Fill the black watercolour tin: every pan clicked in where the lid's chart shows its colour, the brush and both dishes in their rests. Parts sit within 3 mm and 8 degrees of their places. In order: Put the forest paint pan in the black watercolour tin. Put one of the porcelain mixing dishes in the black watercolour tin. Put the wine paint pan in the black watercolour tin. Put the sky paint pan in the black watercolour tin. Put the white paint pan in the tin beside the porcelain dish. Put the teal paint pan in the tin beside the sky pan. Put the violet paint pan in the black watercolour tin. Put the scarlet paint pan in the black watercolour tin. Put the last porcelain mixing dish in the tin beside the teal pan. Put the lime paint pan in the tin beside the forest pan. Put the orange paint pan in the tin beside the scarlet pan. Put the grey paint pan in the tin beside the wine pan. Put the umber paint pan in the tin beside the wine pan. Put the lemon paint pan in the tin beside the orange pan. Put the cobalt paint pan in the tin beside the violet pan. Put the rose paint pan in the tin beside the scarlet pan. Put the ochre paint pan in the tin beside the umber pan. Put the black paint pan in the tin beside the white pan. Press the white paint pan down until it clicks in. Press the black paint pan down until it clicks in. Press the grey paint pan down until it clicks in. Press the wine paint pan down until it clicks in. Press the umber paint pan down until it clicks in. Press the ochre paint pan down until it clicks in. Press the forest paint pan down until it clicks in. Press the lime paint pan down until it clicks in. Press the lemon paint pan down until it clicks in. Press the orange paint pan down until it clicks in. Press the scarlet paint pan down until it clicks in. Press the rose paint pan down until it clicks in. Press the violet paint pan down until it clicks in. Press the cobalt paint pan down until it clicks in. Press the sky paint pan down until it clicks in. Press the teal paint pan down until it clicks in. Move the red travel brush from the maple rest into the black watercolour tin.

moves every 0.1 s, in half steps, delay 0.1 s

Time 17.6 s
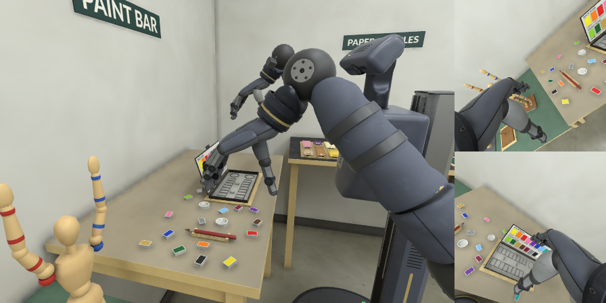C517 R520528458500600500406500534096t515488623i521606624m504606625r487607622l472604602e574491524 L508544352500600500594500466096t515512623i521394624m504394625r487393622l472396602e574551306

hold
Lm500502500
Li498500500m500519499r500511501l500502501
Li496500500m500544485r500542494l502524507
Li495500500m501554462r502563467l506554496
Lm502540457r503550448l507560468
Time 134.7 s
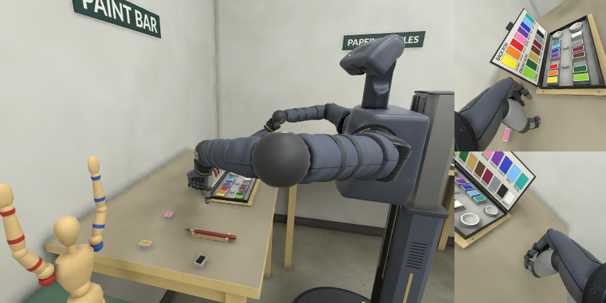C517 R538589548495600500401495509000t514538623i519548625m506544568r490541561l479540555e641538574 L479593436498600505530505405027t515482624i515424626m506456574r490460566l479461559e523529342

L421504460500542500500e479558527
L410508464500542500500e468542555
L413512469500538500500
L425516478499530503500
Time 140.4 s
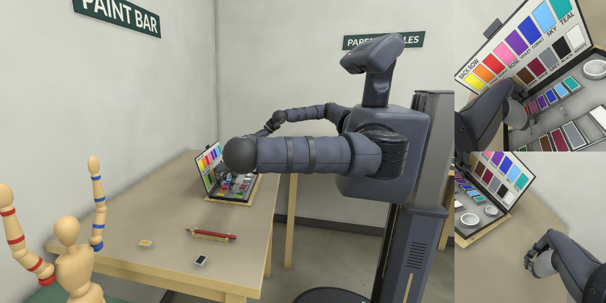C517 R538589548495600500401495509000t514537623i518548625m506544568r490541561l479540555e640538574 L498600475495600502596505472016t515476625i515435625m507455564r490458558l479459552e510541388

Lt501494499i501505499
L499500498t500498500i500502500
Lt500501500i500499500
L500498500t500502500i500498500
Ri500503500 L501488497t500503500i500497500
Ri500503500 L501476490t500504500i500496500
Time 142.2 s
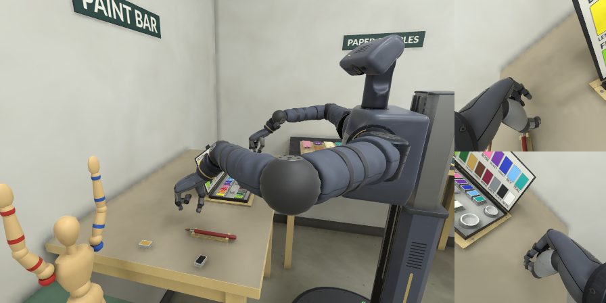C517 R538589548495600500401495509000t514537623i519548625m506544568r490541561l479540555e641538574 L468593415496600501598505481027t515483625i515424626m506456574r490460566l478460559e526538337

L412502404499506503500
L417508408500506500500
L433512426500506500500e506500494
L452514445
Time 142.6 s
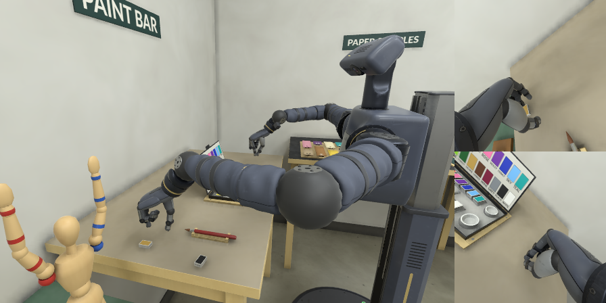C517 R538589548495600500401495509000t514537623i519548625m506544568r490541561l479540555e641539574 L449595394496600501597505477027t515483625i515424626m506456574r490460566l479461560e531540330

L474514469499502503500
Ri500503500 L490512487
Ri500503500 L498506497
Ri500503500
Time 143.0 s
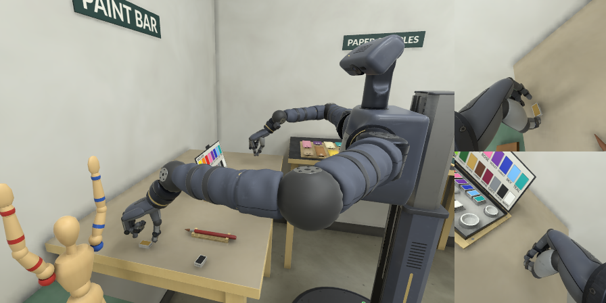C517 R538589548495600500401495509000t514537623i519548625m506544568r490541561l479540555e641539574 L444597388495600501597505476027t515483625i515424626m506456574r490460566l479461560e532540330

Ri500502500
hold
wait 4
L501510502t500494500i500506500
L501518502500502500500
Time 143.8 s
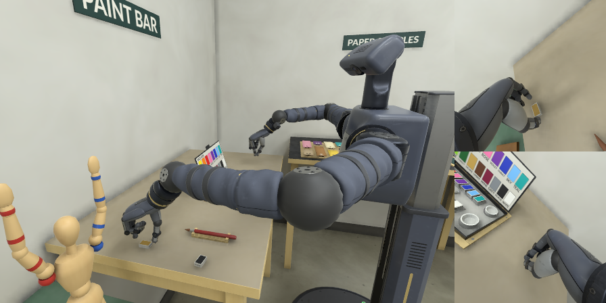C517 R538589548495600500401495509000t514537623i519548625m506544568r490541561l479540555e641539574 L444598388495600501597505476027t515483625i515424626m506456574r490460566l479461560e532540330

L500518500t500494500i500506500
L500514500t500495500i500506500
L500508500t500495500i500506500
Lt500495500i500507500
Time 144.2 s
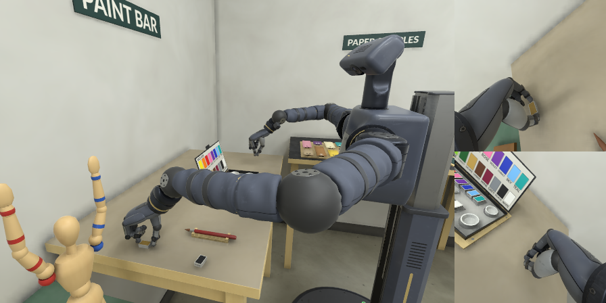C517 R538589548495600500401495509000t514537623i519548625m506544568r490541561l479540555e641539574 L444601388495600501597505475017t515476625i515432626m506456574r490460566l479461560e531541330

L500502500t500497499i500504499
Lt500492498i501508497m500500498r500500497l500500498
Li501508497m500500497l501500497
L500494500t501490498i501509498m500500497r500500497
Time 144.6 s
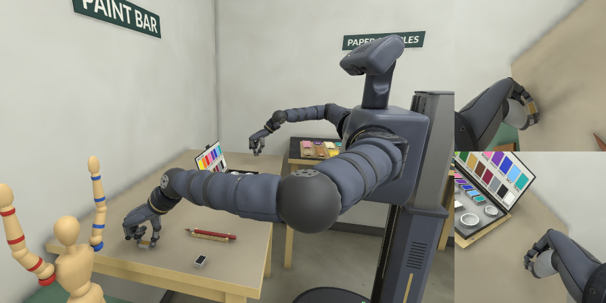C517 R538589548495600500401495509000t514537623i519548625m506544568r490541561l479540555e641539574 L444602388495600501597506475015t515475625i515434625m507456573r490460565l479461559e531541330

L501486502m500500497r500500497l501500497
L508472509
L520462521m500500497r500500497l500500498
L540466541
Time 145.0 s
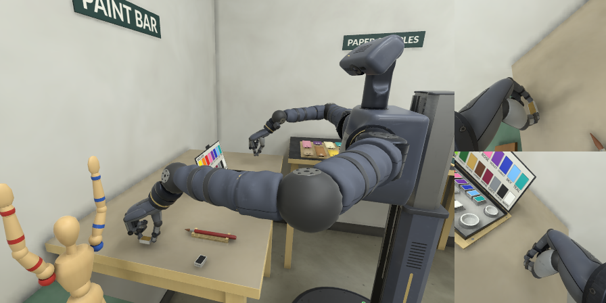C517 R538589548495600500401495509000t514537623i519548625m506544568r490541561l479540555e641539574 L446597390495600501597505475015t515475625i515434626m507456569r490460561l479461555e532541330

L560480562m500500497r500499497l500499498
L573490580e492490510
L581496589m500500497e484488519
L585500591r499499499l500499499
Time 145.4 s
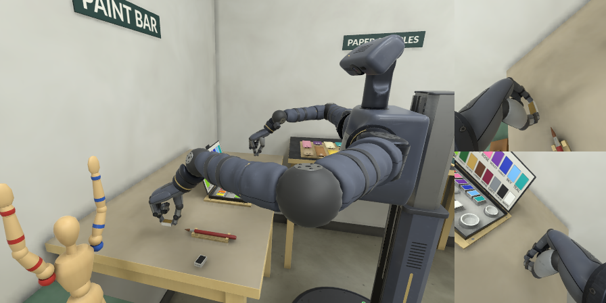C517 R538589548495600500401495509000t514537623i519548625m506544568r490541561l479540555e641539574 L459593405494600501597506475015t515475625i515434626m507456566r491459558l479460553e531539330

L585502591
L585500591501502497500
L585500591
L585500591e458492566
